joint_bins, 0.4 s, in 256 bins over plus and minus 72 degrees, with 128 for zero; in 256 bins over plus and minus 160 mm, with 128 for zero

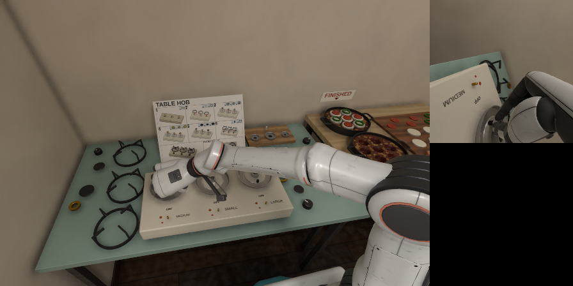R joints -36 8 112 54 35 -136, 513 443 111, 50 19 -85, -24 97 7, 0, tips 21 56 176, 23 78 178, 9 64 88, -14 61 79, -31 59 72. Torso joints 373. Base. Camera 24 366 762, 73 -15 -67, -20 -98 0

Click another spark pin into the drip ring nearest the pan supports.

128 127 127 125 129 131 0 128 128 128 128 128 128 128 128 128 128 128 128 128 128 128 128 128 128 128
